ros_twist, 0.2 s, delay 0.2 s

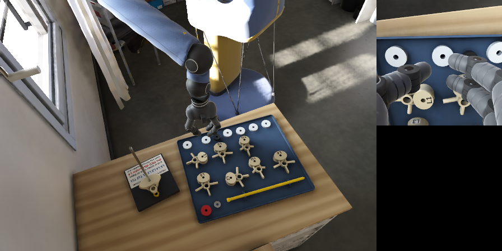R 327 -746 79, 1 -1 -100, 62 78 0, 20, tips 0 -22 176, 15 20 178, -15 21 178. Base. Camera 742 -1154 935, -46 37 -81, 74 67 -11

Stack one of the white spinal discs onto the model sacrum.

twist: {linear: {x: 0.013, y: 0.016, z: -0.096}, angular: {x: 0.00, y: 0.00, z: 0.00}}
gripper: {position: 0.020}
thumb: {thumb_x: 0.000, thumb_y: 0.000, thumb_z: 0.000}
index: {index_x: 0.000, index_y: 0.000, index_z: 0.000}
middle: {middle_x: 0.000, middle_y: 0.000, middle_z: 0.000}
cmd_vel: {linear: {x: 0.000, y: 0.000}, angular: {z: 0.00}}
